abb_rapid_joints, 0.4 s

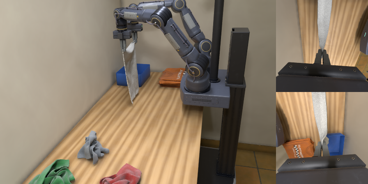R joints -24 36 -6 62 -15 89 -71, 538 -117 402, 0 0 -100, 100 0 0, 4. L joints -13 36 13 62 -26 92 -64, 538 120 402, 0 0 -100, -100 0 0, 5. Torso joints 576. Base. Camera -47 1573 809, 30 -86 -41, -95 -30 -5
T_ROB_R: MoveAbsJ [-23.7,35.7,-6.3,61.9,-15.3,88.9,-70.7], vmax, fine, tool0;
T_ROB_R: g_MoveTo 4.3;
T_ROB_L: MoveAbsJ [-12.9,36.0,13.3,61.9,-26.2,91.5,-64.5], vmax, fine, tool0;
T_ROB_L: g_MoveTo 4.5;
Set_torso [575.6];
Set_base [0.0,0.0,0.0];

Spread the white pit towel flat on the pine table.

T_ROB_R: g_MoveTo 6.3;
T_ROB_L: MoveAbsJ [-12.9,36.0,13.3,61.9,-26.2,91.5,-64.4], vmax, fine, tool0;
T_ROB_L: g_MoveTo 4.4;
Set_base [0.2,-0.3,0.0];
